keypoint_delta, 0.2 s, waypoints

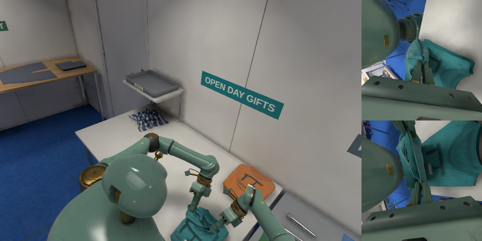R 191 857 468, -63 75 -19, 56 61 56, 6. L 103 856 555, -32 79 -52, 57 61 56, 5. Base. Camera 997, 3 56 83, 100 -5 0

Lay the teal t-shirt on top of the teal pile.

R528540530492488489496497492 L525535525497497498502502503 B500500500
